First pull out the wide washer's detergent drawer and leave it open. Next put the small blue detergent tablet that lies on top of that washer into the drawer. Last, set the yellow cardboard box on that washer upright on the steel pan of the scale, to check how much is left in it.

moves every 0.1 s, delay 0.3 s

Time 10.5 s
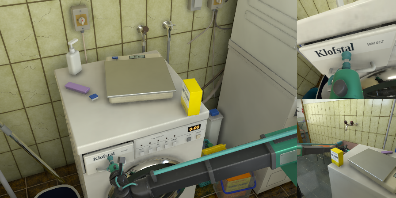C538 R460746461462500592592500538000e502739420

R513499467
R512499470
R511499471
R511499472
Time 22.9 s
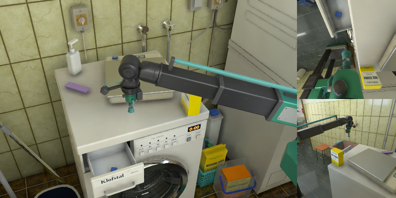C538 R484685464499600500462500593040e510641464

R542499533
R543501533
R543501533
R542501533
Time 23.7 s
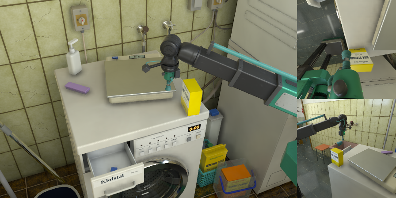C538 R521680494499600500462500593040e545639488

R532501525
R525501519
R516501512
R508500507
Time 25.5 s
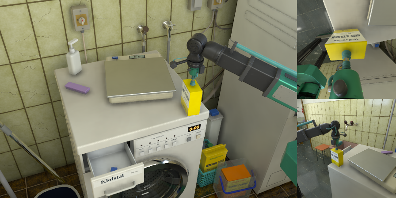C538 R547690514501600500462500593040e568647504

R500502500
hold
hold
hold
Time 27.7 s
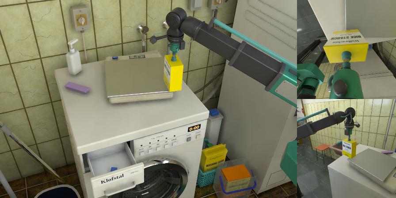C538 R524670531500600500462500593000e545629521

R458499532
R460499531
R464501527
R472506521
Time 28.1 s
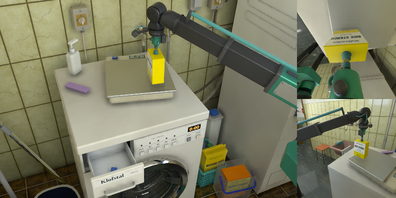C538 R505670546501600500462500593000e526628534

R480511516
R489513509
R495512504
R498509501
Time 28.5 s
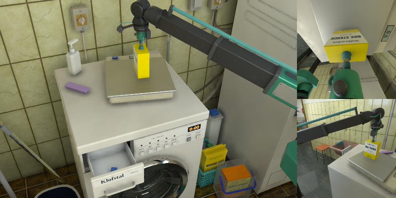C538 R490671557500600500462500593000e511629545

R499506501
R500503500
hold
hold
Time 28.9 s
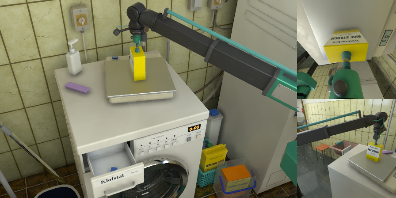C538 R486676560500600500462500593000e507634548

R500503500500500500530
hold
hold
hold
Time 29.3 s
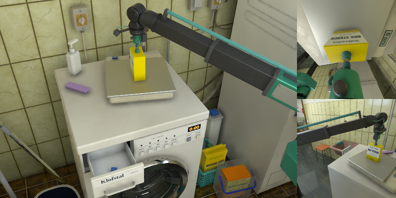C538 R486677560500600500462500593000e507634548

hold
hold
R500498500
R501494500
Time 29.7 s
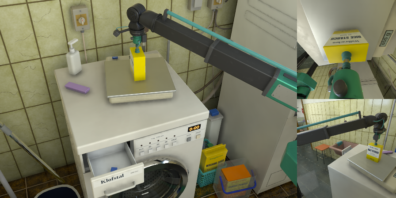C538 R486677560500600500462500593040e507635548

R503486499
R506476497
R512470493
R520469488
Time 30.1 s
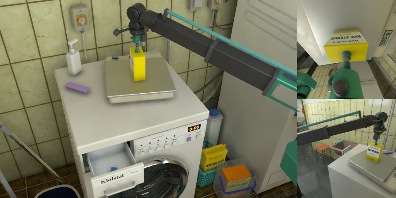C538 R486676560500600500462500593040e507634548

R524473486
R522480488
R516486491
R511491494
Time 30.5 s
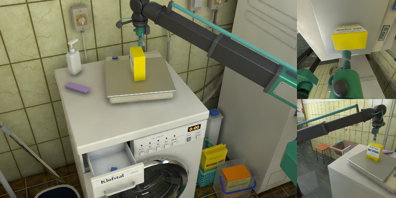C538 R491665557500600500462500593040e512623545

R506495497
hold
hold
hold
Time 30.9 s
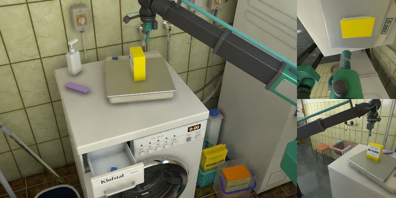C538 R499658553500600500462500593040e519618541

hold
hold
hold
hold
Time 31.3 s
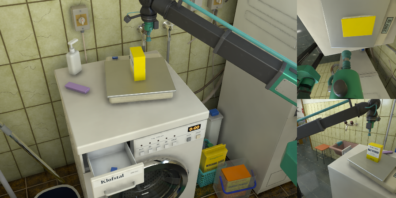C538 R499657553500600500462500593040e520617541

hold
hold
hold
hold
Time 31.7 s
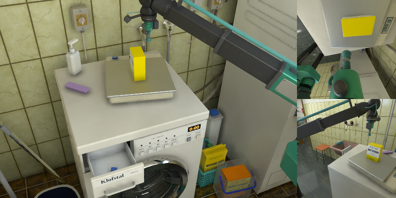C538 R499657553500600500462500593040e520617541

done
